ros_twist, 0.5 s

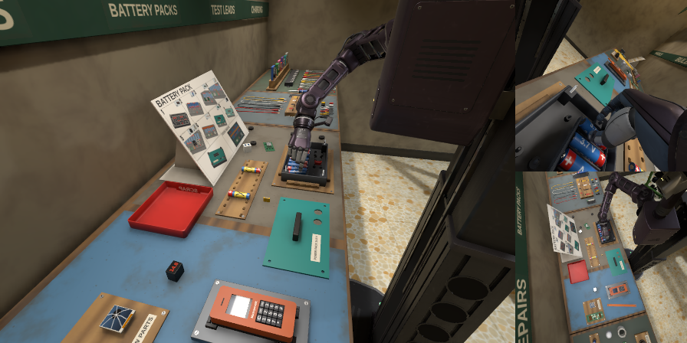R 296 -117 849, 1 15 -99, -24 96 14, 11, tips 13 23 105, 13 56 106, 6 36 60, -9 34 51, -19 34 47. Base. Camera 98 540 1266, 40 -74 -54, -88 -47 -1

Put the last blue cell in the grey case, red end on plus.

twist: {linear: {x: 0.019, y: 0.005, z: 0.001}, angular: {x: -0.03, y: 0.08, z: 0.00}}
gripper: {position: 0.000}
thumb: {thumb_x: 0.000, thumb_y: 0.016, thumb_z: -0.004}
index: {index_x: 0.001, index_y: -0.018, index_z: -0.004}
middle: {middle_x: 0.000, middle_y: 0.001, middle_z: 0.003}
ring: {ring_x: 0.000, ring_y: -0.001, ring_z: 0.004}
little: {little_x: 0.001, little_y: -0.001, little_z: 0.004}
cmd_vel: {linear: {x: 0.000, y: 0.000}, angular: {z: 0.000}}
